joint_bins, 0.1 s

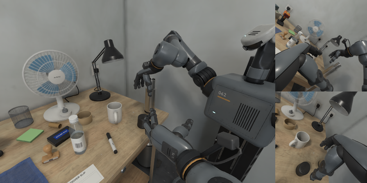R joints 152 83 -126 130 107 -107 140, 442 -280 1111, 1 0 -100, 9 -100 0, 88, tips 17 -5 123, 28 99 125, 6 99 124, -17 98 121. L joints 87 65 -93 93 16 57 161, 509 -14 1138, -73 -67 -9, -68 74 2, 96, tips 16 13 121, 29 -102 125, 6 -107 125, -18 -106 121. Torso joints 566. Camera 751 221 1377, -44 -79 -43, -88 48 2

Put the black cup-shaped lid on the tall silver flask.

126 128 127 131 128 129 135 233 128 128 128 128 128 128 128 128 128 128 128 128 127 127 129 131 128 129 127 255 128 128 128 128 128 128 128 128 128 128 128 128 128
